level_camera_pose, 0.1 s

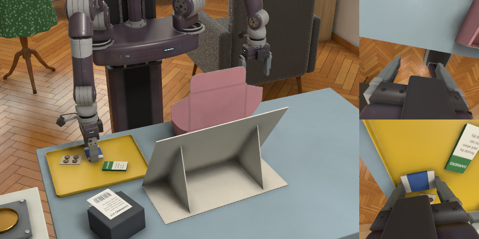R -323 1027 1468, -1 100 -1, 35 -1 -94, 79. L 273 915 1817, 0 100 0, -94 0 -35, 94. Base. Camera 1044, -1 52 85, 100 2 0
R419757617499600499535499406079 L568729704500600500406500465094 B500500500

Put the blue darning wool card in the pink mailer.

R419755617499600499534499406070
